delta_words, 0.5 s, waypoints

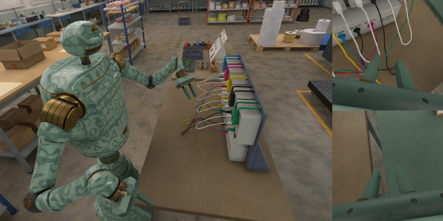R -98 655 328, 66 75 -8, -16 3 -99, 32. L 119 568 921, 40 76 -51, -77 -2 -63, 32. Base. Camera 1674, -3 58 81, 100 5 0

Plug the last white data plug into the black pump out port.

R left 8 up 3 near 7 tipnear 2 L down 1 tipaway 0 B500500500
